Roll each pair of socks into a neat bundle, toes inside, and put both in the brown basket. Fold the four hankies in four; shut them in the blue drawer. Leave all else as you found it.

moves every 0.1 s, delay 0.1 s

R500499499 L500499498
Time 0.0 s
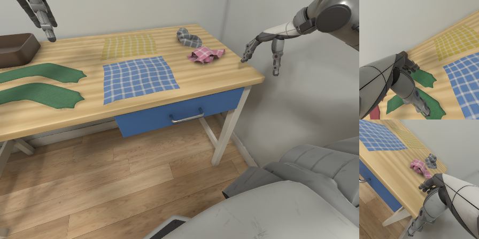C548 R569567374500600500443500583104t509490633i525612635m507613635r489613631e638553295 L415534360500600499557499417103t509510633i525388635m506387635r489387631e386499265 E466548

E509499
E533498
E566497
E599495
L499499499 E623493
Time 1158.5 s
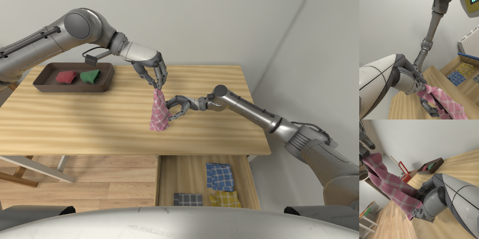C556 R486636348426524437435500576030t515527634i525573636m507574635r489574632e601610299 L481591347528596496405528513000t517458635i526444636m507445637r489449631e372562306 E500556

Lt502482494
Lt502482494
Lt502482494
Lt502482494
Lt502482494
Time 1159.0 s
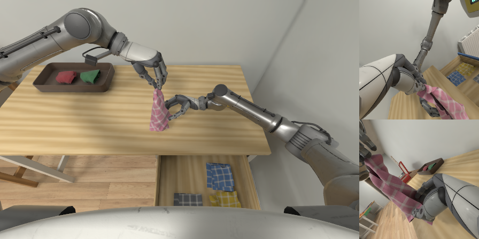C556 R486635348426524437435500576030t515527634i525573636m507574635r489574632e601610299 L481591347528596496405528513000t517458635i526444636m507445637r489449631e372562306 E500556

Lt502482494
Rt500503500i500498500m500498500r500498500 Lt502482494
Rt501506500i500495500m500495500r500494500 Lt502482494
R501499498t501506500i500494500m500495500 Lt502482494
Rt501505500i500494500m500495500r500494500 Lt502482494
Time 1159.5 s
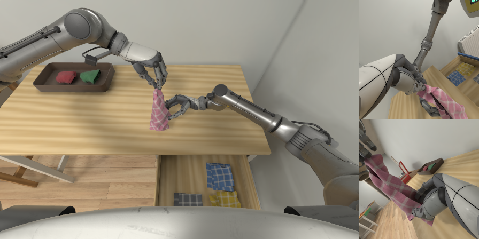C556 R486635348426524437435500576021t516532634i525569636m507570635r489570632e601610299 L481591347528596496405528513000t517458635i526444636m507445637r489449631e372562306 E500556

Rt501504500i500494500m500495500r500494500 Lt502482494
Rt501504500i500494500m500495500r500494500 Lt502482494
Rt501504500i500494500m500495500r500494500 Lt502482494
Rt501504500i500494500m500494500r500494500 Lt502482494
Rt501504500i500494500m500494500r500494500 Lt502482494
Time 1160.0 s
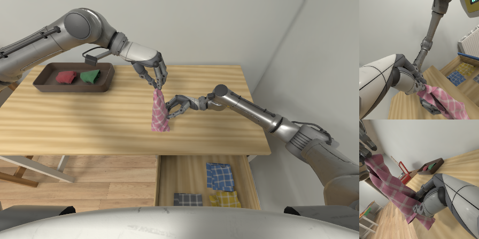C556 R486635348426524437436500576007t517538634i525560636m507562636r489561632e601610299 L481591347528596496405528513000t517458635i526444636m507445637r489449631e372562306 E500556

Rt501504500i500493500m500494500r500494499 Lt502482494
Rt501504500i500493499m500494500r500494499 Lt502482494
Rt501504500m500494500r500494500 Lt502482494
Rt501505500i500496499m500494499 Lt502482494
Rt501507500r500498500 Lt502482494
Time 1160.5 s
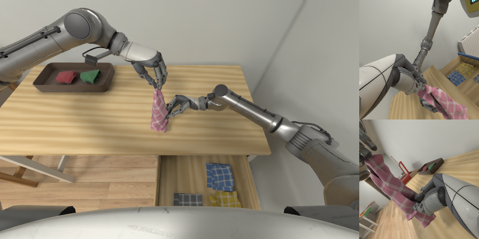C556 R486635348426524437436500576000t517541635i526554636m507554636r489552632e601610299 L481591347528596496405528513000t517458635i526444636m507445637r489449631e372562306 E500556

Rt501507498 Lt502482494
Rt502513496i498492497m499494498 Lt502482494
Rt502519493i497489496m499493497 Lt502482494
Rt502520493 Lt502482494
Rt502519493 Lt502482494
Rt502519493 Lt502482494
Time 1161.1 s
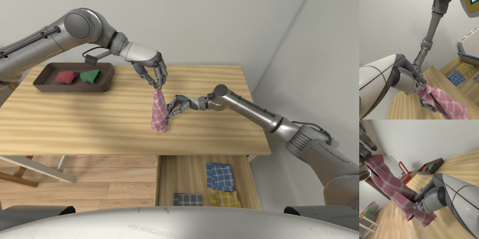C556 R486635348426524437436500576000t517542636i526552635m506552636r489551631e601610299 L481591347528596496405528513000t517458635i526444636m507445637r489449631e372562306 E500556

Rt502519493 Lt502482494
R501499498t502519493 Lt502482494
Rt502519494 Lt502482494
Rt502519494 Lt502482494
Rt502519494 Lt502482494
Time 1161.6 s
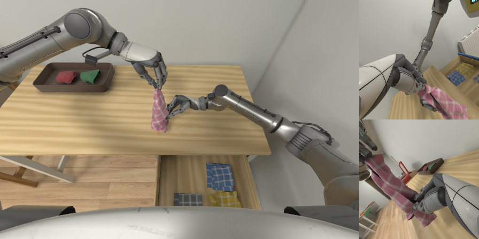C556 R486635347426524437436500576000t517542636i526552635m506552636r489551631e601610299 L481591347528596496405528513000t517458635i526444636m507445637r489449631e372562306 E500556

Rt502519493 Lt502482494
Rt502519493 Lt502482494
Rt502519493 Lt502482494
Rt502519493 Lt502482494
Rt502519493 Lt502482494
Rt502519493 Lt502482494
Rt502519493 Lt502482494
Rt502519494 Lt502482494
Rt502519494 Lt502482494
Rt502519494 Lt502482494
Rt502519493 Lt502482494
Rt502519493 Lt502482494
Rt502519493 Lt502482494
Rt502519493 Lt502482494
Rt502519493 Lt502482494
R502499499500501499500t502519493 L500500500500499500500t502482494
R504498500501502498500t502519493 L499500500500497500500t502482494
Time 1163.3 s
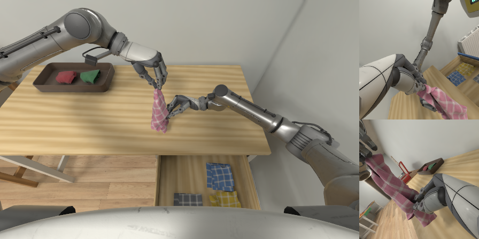C556 R486635347425524438436500577000t517542635i526552635m506552636r489551631e602609299 L480591347528596496405528512000t517458635i526444636m507445637r489449631e372563306 E500556

R507497501502502497500t502519494 L498501501500494501500t502482494
R508496502503503496500t502519494e510488504 L498502501500492502500t502482494
R508496502503503496500t502519494e511486504 L497502502500491502500t502482494
R509496502503503496500t502519493 L497502503500491501500t502482494
R509496502503503496500t502519493 L497503502500491501500t502482494
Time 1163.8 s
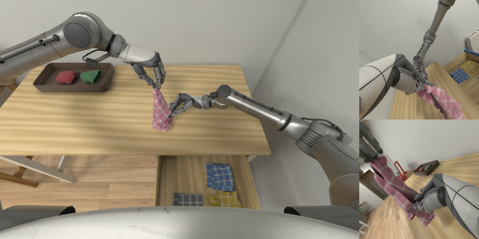C556 R490634349424532443440501580000t517542636i526552635m506553636r489551631e608603300 L479592349526597499403526498000t517458635i526444636m507445637r489449631e369561303 E500556

R509496503503503496500t502519493 L497503502501491501500t502482494
R509496502503503496500t502519493 L498502502501491501500t502482494e497496497
R508495501503503496500t502519493 L498502502500491502500t502482494
R508495502503504495500t502519493 L498502502500491502500t502482494
R508495503503504495500t502519493 L498502502500491501500t502482494
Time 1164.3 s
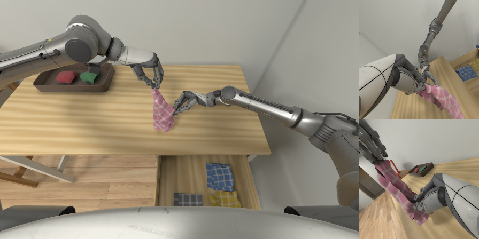C556 R495633351424542450445501584000t517542635i526552635m506552636r489551631e614595301 L477594351523597504404523482000t517458635i526444636m507445637r489449631e367560301 E500556

R508495502503503496500t502519493 L497502503500491501500t502482494
R508495502503503496500t502519493 L497503503500491501500t502482494
R508495502503503496500t502519493 L498503502500491501500t502482494
R508494502503503495500t502519493e507482505 L499502502500491502500t502482494
R508495502503503494500t502519493e506483505 L499502502500492502500t502482494
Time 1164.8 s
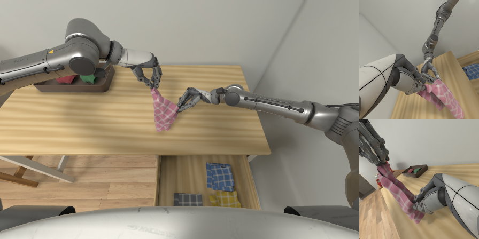C556 R499631354425551457450501587000t517542635i526552635m506552636r489551631e620586303 L475596353519598506408520466000t517458635i526444636m507445637r489449631e366561299 E500556

R507494502504503495500t502519493e506487502 L498502503500492501500t502482494
R507494501504503495500t502519493e505494498 L498503503500491501500t502482494
R507493501503504494500t502519493e504500496 L498503503500491501500t502482494
R508494502503504494500t502519493 L498503502500491501500t502482494e502504501
R508493502504503494500t502519493 L498502503499491501500t502482494
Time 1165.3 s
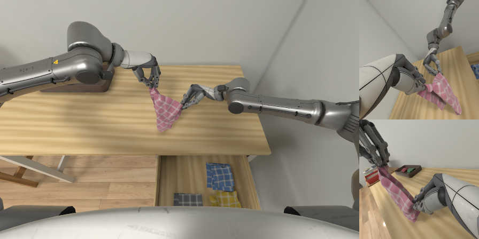C556 R503628356429561465456500590000t517542635i526552635m506552636r489551631e623583301 L474598356516598509415518451000t517458635i526444636m507445637r489449631e366564299 E500556

R507494502504503494500t502519493 L498502503499491501500t502482494
R507493502503504494500t502519493 L498503503500491501500t502482494
R507493502503504494500t502519493 L498502503500491501500t502482494
R507493502504503494500t502519493 L498502503500491501500t502482494
R507493502504503494500t502519493 L499503503500491501500t502482494
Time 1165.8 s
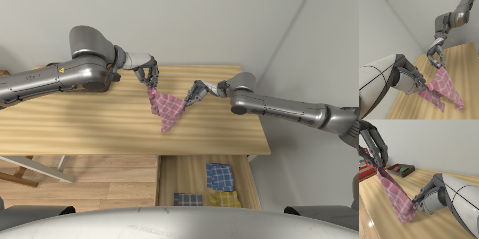C556 R508625358435571474462499592000t517542635i526552635m506552636r489551631e625585298 L473600358513599510424516437000t517458635i526444636m507445637r489449631e368568300 E500556

R507493503503503494500t502519493 L499503503499492501500t502482494
R506493502503503494500t502519493 L499502503499492501500t502482494
R506492502503503494500t502519493 L499502503500491502500t502482494
R505492502503503494500t502519493 L499502502500491502500t502482494
R505492501504503494500t502519493 L500502502499491501500t502482494
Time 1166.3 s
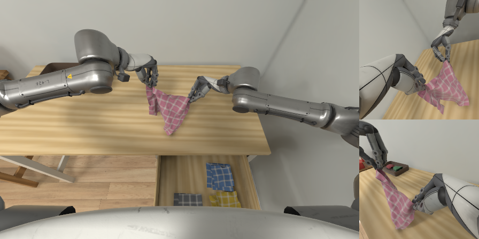C556 R512622360442580482467497595000t517542635i526552635m506552636r489551631e625584298 L472602360509599510435513425000t517458635i526444636m507445637r489449631e370571302 E500556

R504493501503504493500t502519493 L500502502499491501500t502482494
R504493501502504492500t502519493 L500502502499492501500t502482494
R503492501502503492500t502519493 L500502502499492501500t502482494
R504492501502503492500t502519493 L500502502500492501500t502482494
R504492502502503492500t502519493 L500502502500492500500t502482494
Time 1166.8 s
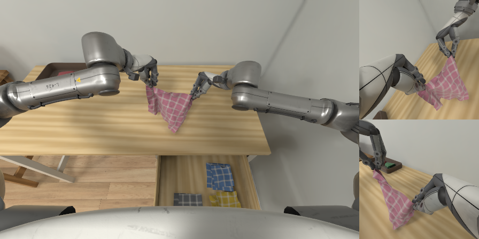C556 R514619362453588490473497596000t517542635i526552635m506552636r489551631e624582301 L472603362506599509448511415000t517458635i526444636m507445637r489449631e374574304 E500556

R503491501502503492500t502519493 L500502501499492500500t502482494
R503491501502503492500t502519493 L499502501499492501500t502482494
R503492501503503491500t502519493 L500502502499492501500t502482494
R502491501503503491500t502519493 L501501502499492500500t502482494
R502491501502503492500t502519493 L500501501499492500500t502482494
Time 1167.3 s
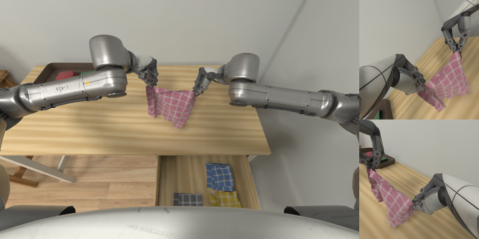C556 R517615364467594496479496598000t517542635i526552635m506552636r489551631e621577306 L472605364504600508462509408000t517458635i526444636m507445637r489449631e378577307 E500556

R502491501502503492500t502519493 L499502501500492501500t502482494
R502491501502503492500t502519493 L500502502500492501500t502482494
R502491501502503492500t502519493e491487513 L500502502499492501500t502482494
R502491500502503492500t502519493 L500502501499492501500t502482494
R502491500502503491500t502519493 L501501501499492500500t502482494
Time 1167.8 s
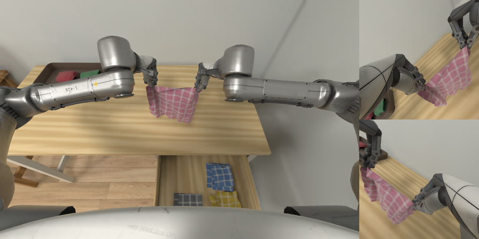C556 R519610365481598502484495599000t517542635i526552635m506552636r489551631e617571311 L471606365502600507476507403000t517458635i526444636m507445637r489449631e382579309 E500556

R501491500502503492500t502519493 L500501501499493500500t502482494
R500492500502503493500t502519493 L500501500499494501500t502482494e506499505
R500494500501502495500t502519493 L500501500500495501500t502482494
R501496500t502519493 Lt502482494
R501499499500500499500t502519493 Lt502482494
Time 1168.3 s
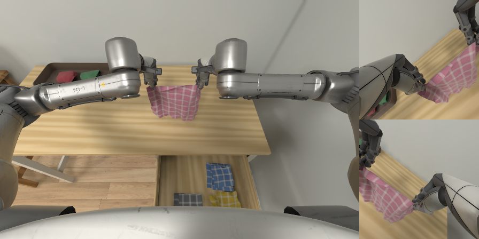C556 R520607366492600505488494599000t517542635i526552635m506552636r489551631e613568316 L471607366501600506486506401000t517458635i526444636m507445637r489449631e385580311 E500556

Rt502519493 Lt502482494
Rt502519493 Lt502482494
Rt502519493 Lt502482494
Rt502519493 Lt502482494
Rt502519493 Lt502482494
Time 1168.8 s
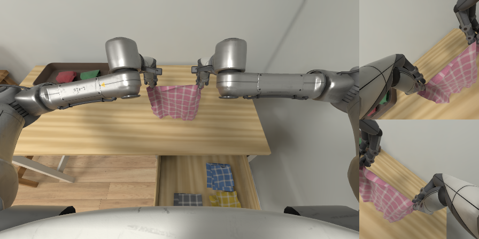C556 R520607366492600505488494599000t517542635i526552635m506552636r489551631e613568316 L471607366500600506486506401000t517458635i526444636m507445637r489449631e385580311 E500556

Rt502519493 Lt502482494
Rt502519493 Lt502482494
Rt502519493 Lt502482494
Rt502519493 L500499498t502482494
R500499496t502519493 L500499495t502482494
R500499492500500499500t502519493 L500500492499500500500t502482494
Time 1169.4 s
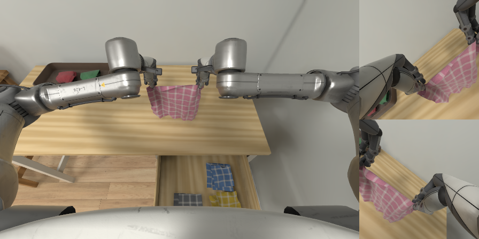C556 R520607365492600505488494599000t517542635i526552635m506552636r489551631e613568316 L471607365500600506486506401000t517458635i526444636m507445637r489449631e384580311 E500556

R500499488t502519493 L500502488t502482494
R500499485499500498500t502519493 L501503485499499500500t502482494
R500500483t502519493 L500504483499499500500t502482494
R500500483499501498500t502519493 L500504483499500500500t502482494
R500501483t502519493 L500505484499500500500t502482494
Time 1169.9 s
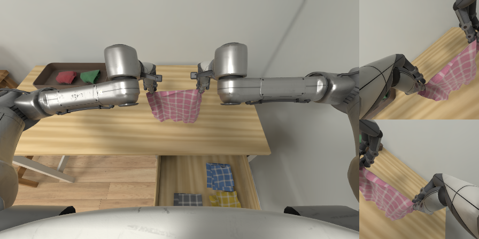C556 R520607358495600504488496599000t517542635i526552635m506552636r489551631e613569316 L471609358501600504486504401000t517458635i526444636m507445637r489449631e384583309 E500556

R500501484499500499500t502519493 L500505484499500500500t502482494
R500501484t502519493 L501505483499500500500t502482494
R500502483t502519493 L501506483499500500500t502482494
R500503484t502519493e502501499 L500507485t502482494
R500503486499500500500t502519493e501500500 L500507486499500500500t502482494e498503497
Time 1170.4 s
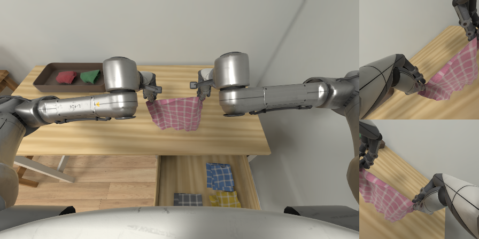C556 R520609349496600503488497599000t517542635i526552635m506552636r489551631e614570315 L472613349501600503487503401000t517458635i526444636m507445637r489449631e383586307 E500556

R500506491498500499500t502519493 L500510490498500501500t502482494
R500509497497500499500t502519493 L500512497497500501500t502482494
R500510504497500500500t502519493 L500512505497500500500t502482494
R500510510497500500500t502519493 L500510510497500500500t502482494
R500508513497500500500t502519493 L500508512497500500500t502482494
